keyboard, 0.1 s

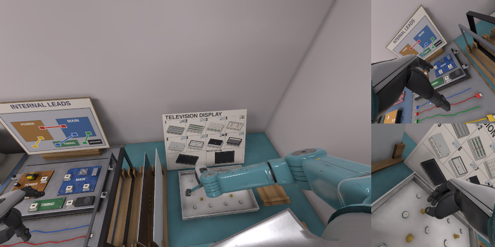R 67 712 329, 0 100 0, -11 0 99, 14, tips 15 32 124, 24 61 126, 6 61 125. L -448 505 132, 0 100 0, 35 0 -94, 96, tips 15 12 123, 21 -106 124, 4 -106 125. Base. Head -20 45. Camera 751, 0 70 71, 100 0 0

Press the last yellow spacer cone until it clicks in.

R> f3 s1
